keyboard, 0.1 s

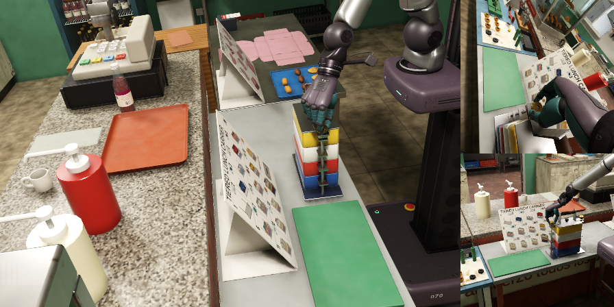R 172 624 982, 1 100 0, -61 0 -80, 9, tips 16 29 124, 16 61 125, 7 45 63, -10 43 55, -22 42 51. Base. Camera 872, -7 56 82, 99 13 0

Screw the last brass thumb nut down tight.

> d3 s2 x9
